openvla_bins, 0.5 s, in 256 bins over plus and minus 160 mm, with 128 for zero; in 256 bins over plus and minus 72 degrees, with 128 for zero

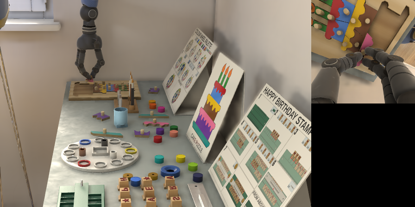R -285 -130 2255, -2 95 30, -88 12 -45, 1, tips 0 -13 176, 15 13 179, -15 8 176. Camera 648, 2 -95 -31

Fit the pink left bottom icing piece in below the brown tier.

127 141 129 127 131 129 0 128 128 128 128 128 128 128 128 128
